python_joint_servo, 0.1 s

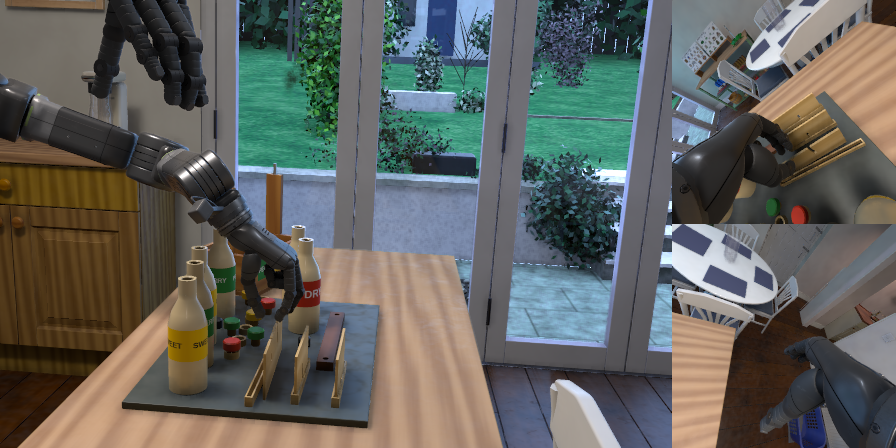R joints 115 38 -81 70 -109 94 -132, 595 -289 460, 0 0 -100, 94 -34 0, 96, tips 15 -12 123, 21 106 124, 4 106 125, -13 107 122, -28 104 102. L joints 69 24 -73 83 35 -78 66, 598 103 115, 0 0 -100, -99 -15 0, 15, tips 15 -32 124, 23 -62 125, 6 -62 125, -10 -40 66, -22 -39 60. Torso joints 324. Base. Camera 898 -899 494, -19 96 -23, 98 21 4
right.servo_j([1.999, 0.662, -1.422, 1.228, -1.909, 1.645, -2.306])
right.gripper.move(0.096)
right.move_thumb(0.015, -0.012, 0.123)
right.move_index(0.021, 0.106, 0.124)
right.move_middle(0.004, 0.106, 0.125)
right.move_ring(-0.013, 0.107, 0.122)
right.move_little(-0.028, 0.104, 0.102)
left.servo_j([1.202, 0.422, -1.273, 1.453, 0.616, -1.366, 1.151])
left.gripper.move(0.015)
left.move_thumb(0.015, -0.032, 0.124)
left.move_index(0.023, -0.062, 0.125)
left.move_middle(0.006, -0.062, 0.125)
left.move_ring(-0.010, -0.040, 0.066)
left.move_little(-0.022, -0.039, 0.060)
torso.move(0.324)
base.move(0.000, 0.000, 0.000)

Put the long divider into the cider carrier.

left.servo_j([1.199, 0.419, -1.273, 1.443, 0.613, -1.363, 1.153])
left.move_middle(0.006, -0.061, 0.125)
left.move_ring(-0.010, -0.041, 0.066)
left.move_little(-0.021, -0.039, 0.059)
